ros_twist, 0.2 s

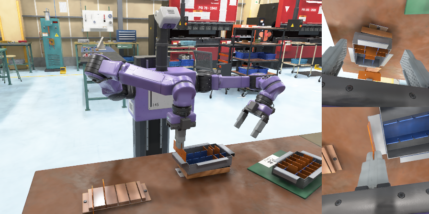R 520 -104 142, 0 -1 -100, 1 100 -1, 1. L 497 210 147, 2 -54 -84, 100 2 1, 94. Base. Camera 1256 -462 560, -88 34 -32, 35 94 2

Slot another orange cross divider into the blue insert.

right_twist: {linear: {x: -0.034, y: 0.219, z: -0.001}, angular: {x: 0.01, y: 0.04, z: 0.06}}
right_gripper: {position: 0.000}
left_twist: {linear: {x: 0.000, y: 0.000, z: 0.000}, angular: {x: 0.00, y: 0.00, z: 0.00}}
left_gripper: {position: 0.094}
cmd_vel: {linear: {x: 0.000, y: 0.000}, angular: {z: 0.00}}
